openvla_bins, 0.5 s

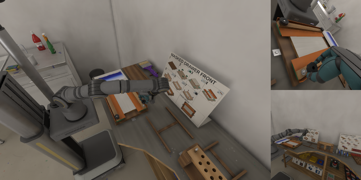R 54 72 785, 5 71 71, -79 -40 46, 13, tips 12 21 104, 13 57 105, 5 38 52. Base. Camera 703, -5 -71 -71

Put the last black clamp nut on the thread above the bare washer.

128 135 135 128 128 128 0 128 128 128 128 128 128 128 128 128 128 128 128
